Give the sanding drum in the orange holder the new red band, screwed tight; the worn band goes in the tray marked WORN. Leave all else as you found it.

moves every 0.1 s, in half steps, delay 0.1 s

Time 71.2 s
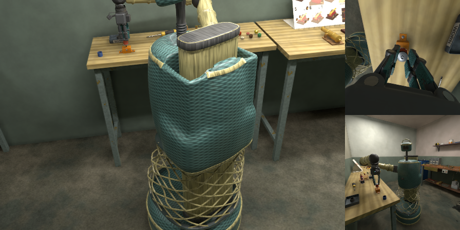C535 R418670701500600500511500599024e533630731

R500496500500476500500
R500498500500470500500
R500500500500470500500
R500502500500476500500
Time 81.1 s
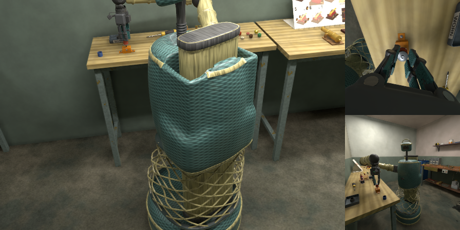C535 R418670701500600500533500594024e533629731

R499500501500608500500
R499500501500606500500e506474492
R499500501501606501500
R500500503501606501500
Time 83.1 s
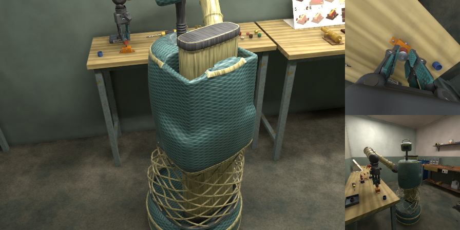C535 R418671701500600500406500465024e536590711

R500500500500612500500
R500500500500612500500e489452455
R500500500500612500500
R500500500500612500500
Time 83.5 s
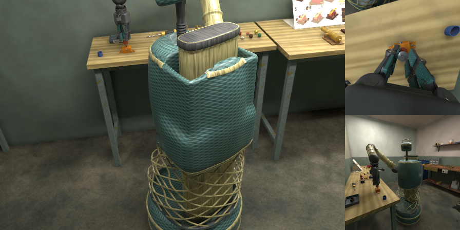C535 R418671701500600500411500546024e533579701

R500500500501612501500
R500500500501606501500
R499500501500594500500
R499500501500574500500
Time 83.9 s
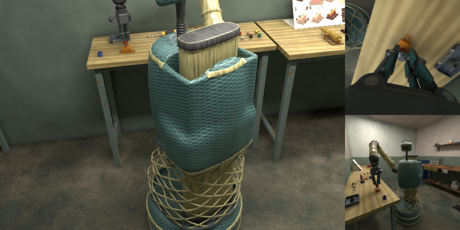C535 R418671701500600500472500596024e529568688

R499500501501540501500
hold
hold
R499500501501500501510
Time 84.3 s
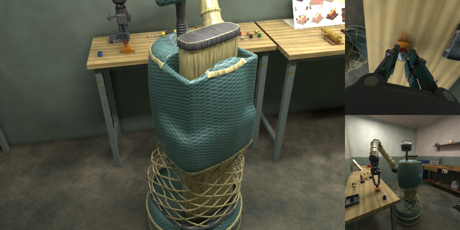C535 R418671701500600500498500600024e526563682

R499500501501500501509
hold
R499498499500498500500
hold
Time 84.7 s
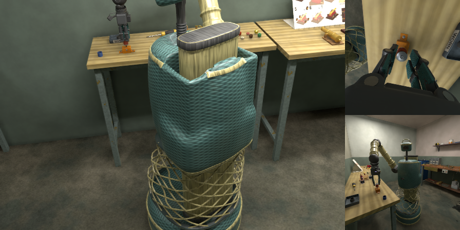C535 R418671701500600500498500600033e526563682

R500500500500476500500
R500500500500444500500
R501500501500416500500
R500502500501398499500
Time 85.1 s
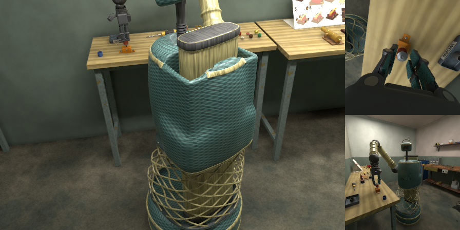C535 R418671701500600500470500596033e528566685

R499502499501392499500
R499500499500390500500
R500500500500388500500
R500500500500388500500
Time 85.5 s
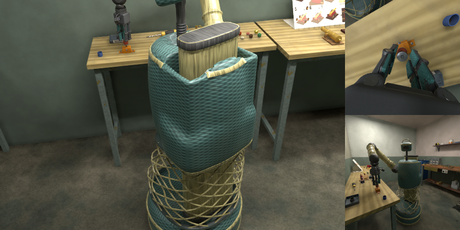C535 R418671701500600500410500545033e532576698

R500502500501388499500
R500500500501388499500
R500500497500388500500
R500500500500388500500e508556542
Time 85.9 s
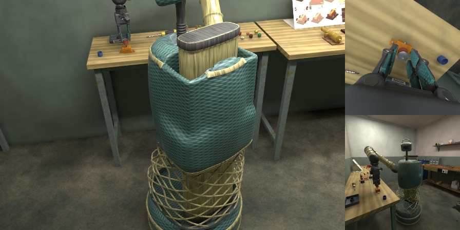C535 R418671701500600500407500463033e535587709

R500502500500388500500
R500502500500390500500
R500500497501392499500
R499500499501392499500
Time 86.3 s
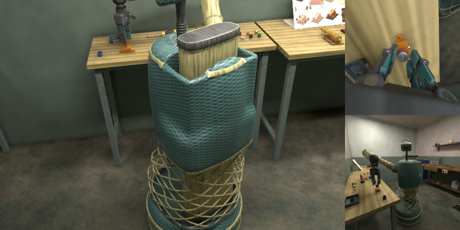C535 R418671701499600500464500407033e537598717

R499500499499392499500
R500500500499394499500
R500500500500394500500e498542521
R499500499501394501500
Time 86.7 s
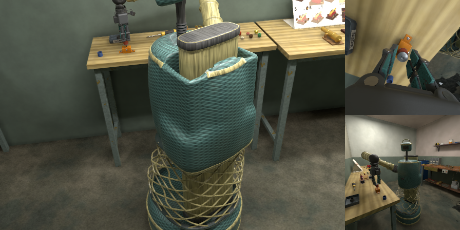C535 R418671701500600500542500409033e536607722

R500502500500394500500
R500500500501394499500
R500500497501394499500e494536517
R500500497500394500500
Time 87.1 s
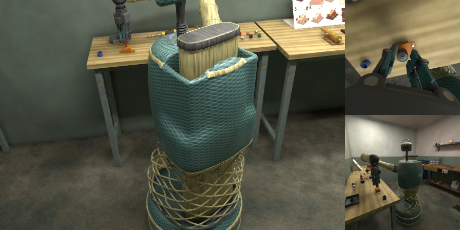C535 R418671701500600500594500466033e536615725

R500500500500394500500
R500500500500394500500
R499500499501394499500
R499500499501394499500e491534511
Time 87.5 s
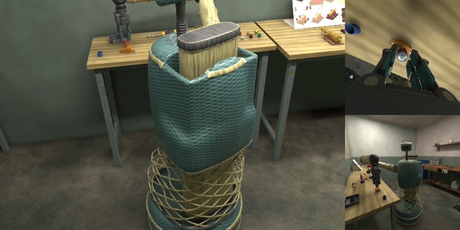C535 R418671701500600500590500543033e535622728

R499500499500392500500
R500500500500394500500
R500500500500394500500
R499500499501404499500
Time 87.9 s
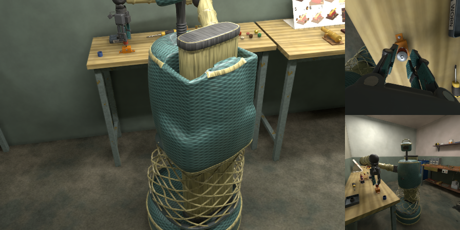C535 R418671701500600500532500595033e534629731

R499500499501418499500e493524507
R501500499500450500500
R500500500500482500500
hold
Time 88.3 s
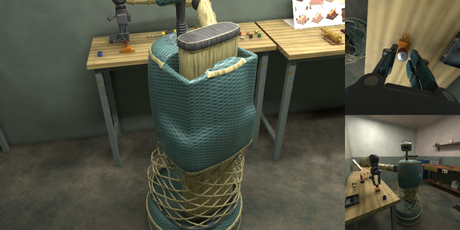C535 R418671701500600500483500599033e532633732

R499498499500500500500
hold
hold
hold
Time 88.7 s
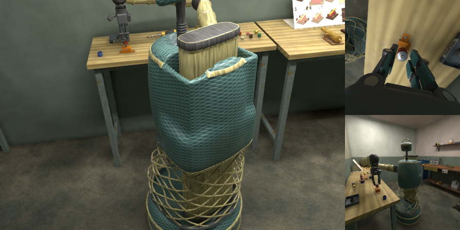C535 R418671701500600500483500599033e532633732

R500500497500500500482
hold
R499500499
hold
R499500499
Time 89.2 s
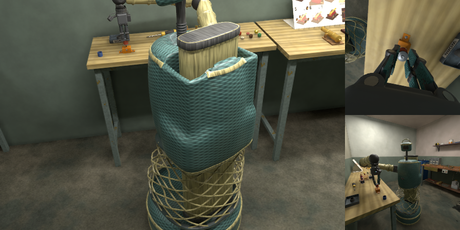C535 R418671701500600500483500599024e532633732

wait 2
R499500499500532500500
R499500499500566500500
R499500499500588500500
R499500499500600500500
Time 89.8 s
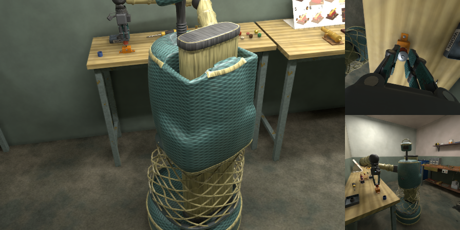C535 R418671701500600500507500600024e533631731

R500500500500606500500e506474492
R500500500500606500500
R500500500500606500500
R500500500500606500500
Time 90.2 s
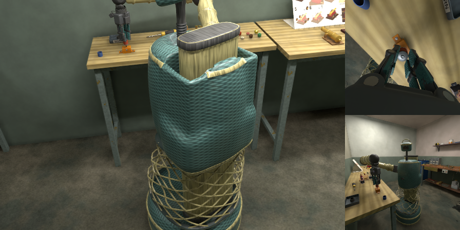C535 R418671701500600500574500567024e534625730

R500502500500606500500e504474490
R500502500500608500500
R501502501500608500500
R501502501500606500500
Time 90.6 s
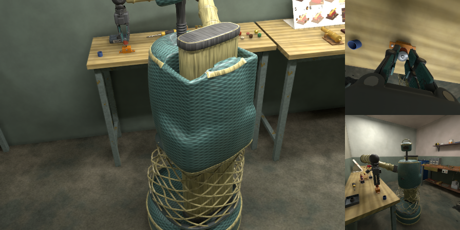C535 R418671701500600500600500495024e535619727

R501502501500606500500
R501502501500608500500e506470486
R501502501500608500500
R503502500500606500500
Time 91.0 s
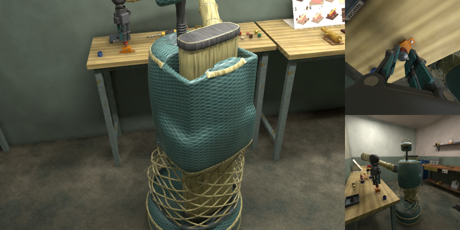C535 R417671701500600500566499425024e536611724

R503502500500606500500
R503502500500608500500
R503502500500608500500
R503502500500610500500e500460477
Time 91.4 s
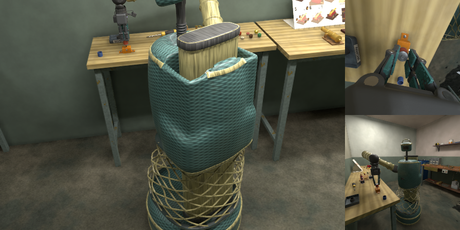C535 R417671701500600499493499400024e536603719

R503502500500612500500
R503502500499612499500
R503502500499612499500
R503502500499612499500
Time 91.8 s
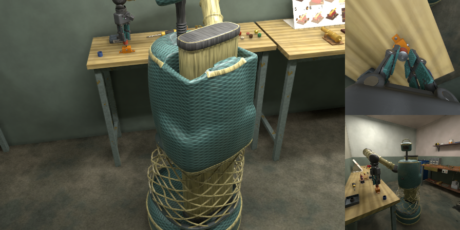C535 R417671701499600500422499437024e536594714

R503502500500612500500
R501502499500614500500
R501502499500614500500
R501502499500612500500e486452452
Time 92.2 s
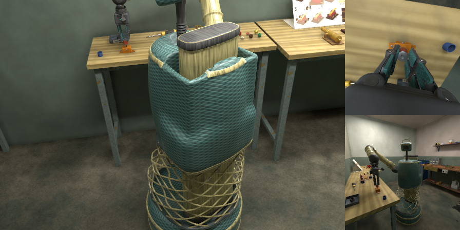C535 R418671701500600500401500516024e534583705

R501502501500612500500
R501502501499612501500
R501502501500608500500
R501502501500596500500
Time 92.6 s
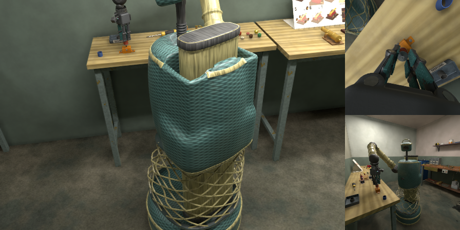C535 R418671701499600500445500584024e531572694

R501502501500574500500
R501502501500540500500
hold
hold
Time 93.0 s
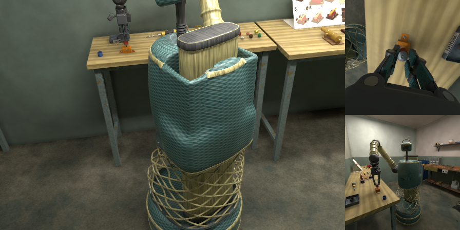C535 R418671700499600500495500600024e527565684

R500500503501500499510
R500500503501500499509
hold
hold
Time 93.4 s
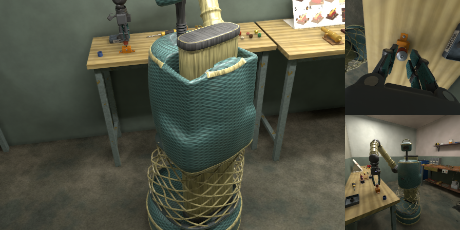C535 R418671701500600500497500600033e527564684

R500500497500498500500
R499500499500476500500
R499500499500446500500
R500502500500418500500
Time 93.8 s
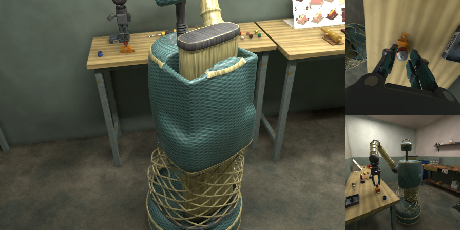C535 R418671701500600500490500599033e527565685

R500502500500398500500
R500500500500390500500
R500500500501390499500
R500500500501390499500
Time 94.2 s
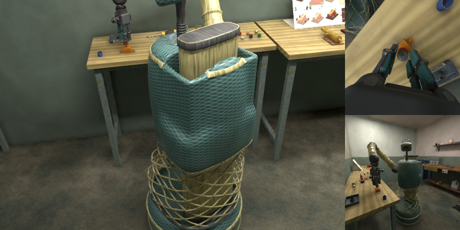C535 R418671701500600500428500569033e532575697

R499500499500388500500
R499500499499388499500
R500502500500388500500
R499502499500388500500e508554542
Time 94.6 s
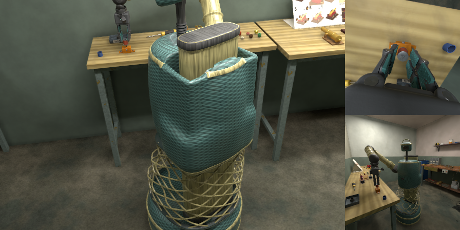C535 R418671701500600500400500493033e535586708

R501500499501388499500
R500500500501388499500
R499500499500390500500
R499500499500390500500
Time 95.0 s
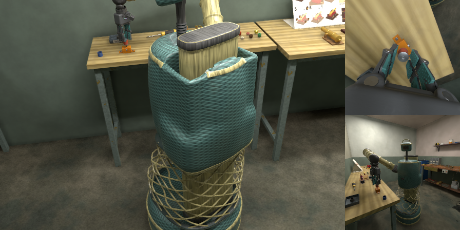C535 R418671701500600500438500421033e536597715

R500500500500392500500e500548528
R499500499500394500500
R499502499500394500500
R499500499501394499500
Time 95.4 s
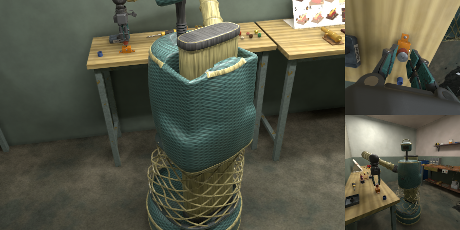C535 R418671701500600500514500401033e537606721

R501500499501394499500
R500500500500394500500
R500500500500394500500e496540518
R500500500501394499500
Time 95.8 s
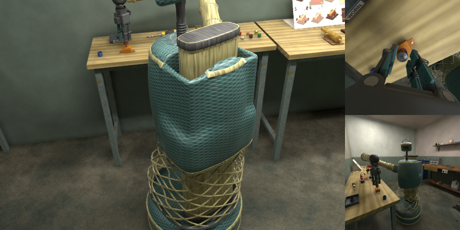C535 R418671701500600500581500441033e536614725

R499500499501392499500
R499500499500394500500
R499500499500394500500e493536513
R501500499501394499500
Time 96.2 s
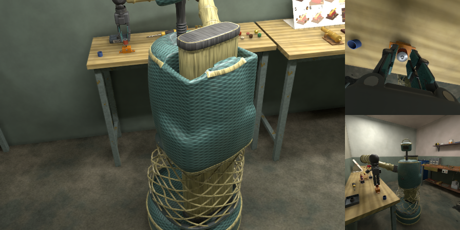C535 R418671701500600500599500516033e535621728

R499500499501394499500
R499500499500394500500
R499502499500392500500
R500500500500394500500e493534510
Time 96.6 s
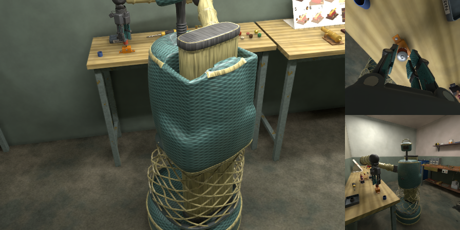C535 R418671701500600500558500582033e534627730

R500498500501404499500
R500500500501420499500
R500500497500452500500
R500500497500482500500
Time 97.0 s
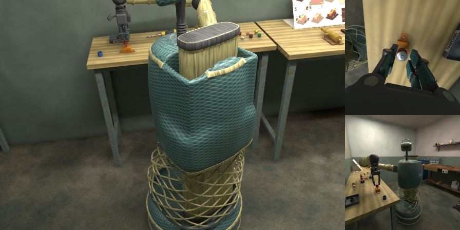C535 R418671701500600500491500600033e533633732

hold
hold
hold
R499500499500500500482
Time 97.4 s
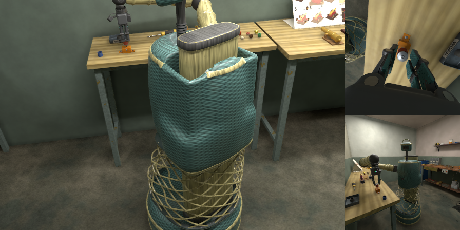C535 R418671701500600500483500599033e533634732

hold
hold
hold
hold
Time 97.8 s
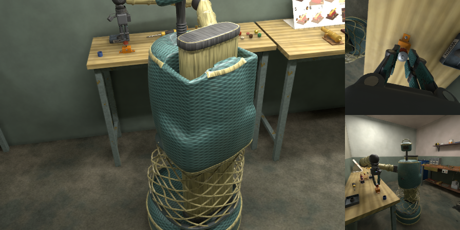C535 R418671701500600500483500598024e532633732

hold
R499500499500542500500
R499500499500586500500
R500500500500604500500e506478494
R500500500500606500500
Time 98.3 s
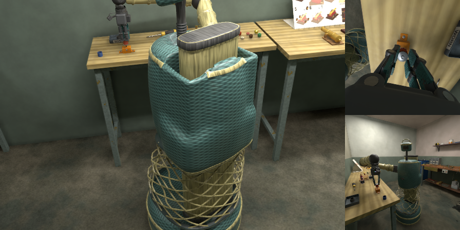C535 R418671701500600500513500599024e533631731

R500502500500608500500
R500502500500608500500
R500502500500608500500
R500502500500608500500e504474490
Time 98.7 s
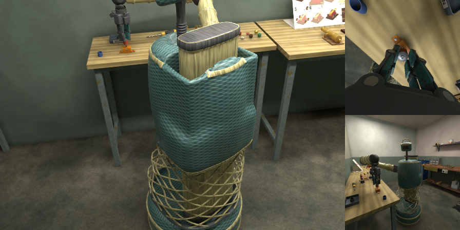C535 R418671701500600500579500561024e534625730

R500502500500608500500
R500502500500608500500
R500502500500606500500
R500502500500606500500
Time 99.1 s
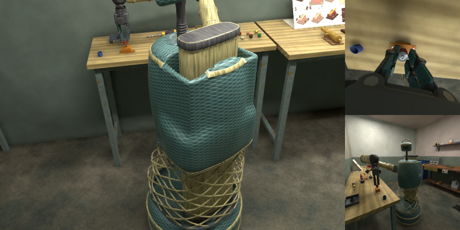C535 R418671701500600500599500486024e535618727

R500502500500608500500e503470486
R500502500500608500500
R500502500500608500500
R500502500500608500500
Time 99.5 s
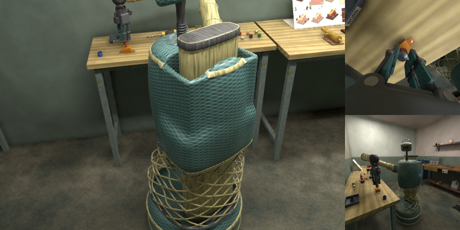C535 R418671701500600500559500420024e536611724

R501504501500608500500
R501504501500606500500
R501504501500608500500e500464480
R501504501500610500500
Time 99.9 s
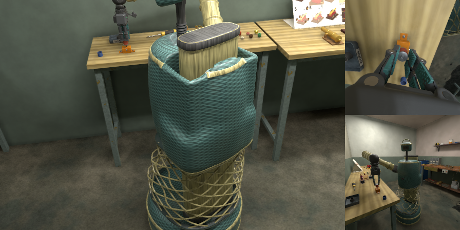C535 R418671701500600500484500401024e536602719

R501504501500612500500
R501504501499612501500
R501504501497614500500
R501504501499614501500
